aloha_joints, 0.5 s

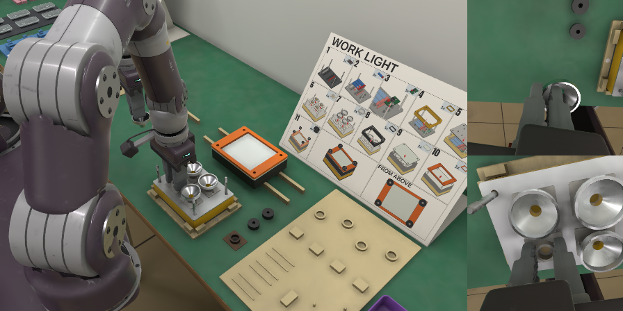R joints -38 25 39 96 3 19 35, 336 35 862, 0 2 -100, 1 -100 -2, 20. L joints 3 5 37 112 0 25 -11, 357 204 944, 1 0 -100, -13 -99 0, 8. Torso joints 721. Base. Camera -6 -555 1543, 48 56 -67, 76 -65 0
[0.051, 0.087, 0.647, 1.959, 0.003, 0.442, -0.188, 0.08, -0.671, 0.430, 0.680, 1.676, 0.054, 0.338, 0.612, 0.22, 0.721, 0.000, 0.000, 0.000]

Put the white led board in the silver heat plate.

[0.051, 0.087, 0.647, 1.959, 0.003, 0.442, -0.188, 0.07, -0.670, 0.433, 0.681, 1.674, 0.055, 0.336, 0.611, 0.38, 0.721, 0.000, 0.000, 0.000]
